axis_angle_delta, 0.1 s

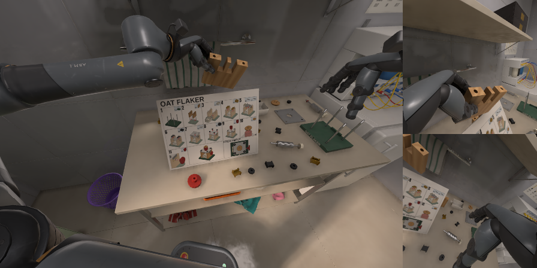R 500 -296 354, 0 0 -100, 100 0 0, 96, tips 17 -13 122, 29 106 123, 6 107 125, -18 107 121. L 602 53 381, 21 -68 -71, -95 2 -30, 16, tips 17 -30 123, 25 -62 125, 6 -61 124, -14 -43 56. Base. Camera 130 13 561, 68 11 -73, 16 -99 0

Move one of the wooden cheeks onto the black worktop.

right position: 0.0 0.0 0.0; rotation: 0.94 -0.22 0.25 0.1
left position: -1.4 -8.1 -0.1; rotation: -0.56 0.64 -0.52 7.7; gripper: 0.1; thumb: 0.7 -4.1 -2.0; index: -0.2 2.6 -1.2; middle: 0.0 2.0 -1.1; ring: 0.0 0.0 0.0
base: 0.0 0.0 0.0
